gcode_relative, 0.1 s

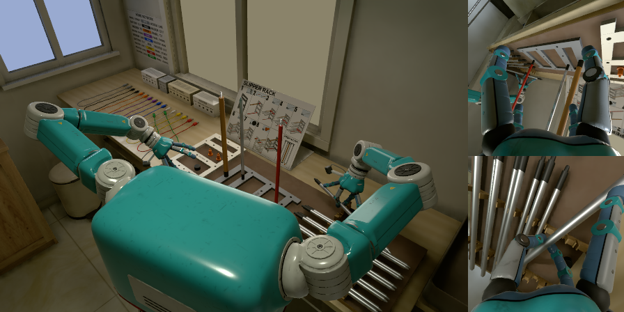R 517 -234 100, -27 19 -95, 74 -59 -33, 4, tips 0 -8 123, 96 0 109, 0 9 123, -98 0 107. L 377 321 192, 23 -72 -66, 9 69 -72, 126, tips 0 73 123, 73 0 123, 0 -73 123, -73 0 123. Base. Camera -363 -321 946, 69 40 -61, 48 -88 -3

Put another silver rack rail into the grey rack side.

T1 G91 G1 X-0.1 Y11.1 Z8.0 A2.3 B4.8 C-5.5 S0.0
